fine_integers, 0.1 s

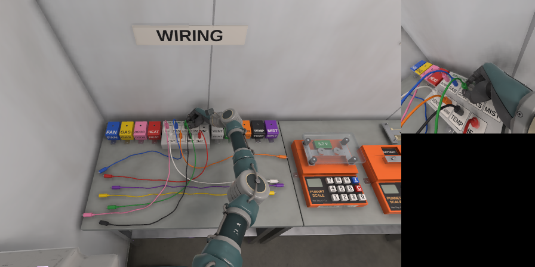R 709 -137 63, -19 72 -66, 97 26 0, 1, tips 16 36 124, 16 59 126, 7 45 63, -10 44 56, -22 42 51. Base. Camera 114 -176 910, 54 -2 -84, -2 -100 1
70864,-13681,6264,-14558,-18946,-6555,103,1605,3598,12392,1630,5896,12580,684,4507,6283,-1008,4351,5567,-2208,4230,5088,0,0,0

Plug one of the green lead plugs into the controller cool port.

70905,-13563,6364,-14557,-18948,-6549,0,1655,4475,12094,1768,4795,12173,684,4507,6183,-999,4301,5559,-2172,4237,5100,-2,-7,2
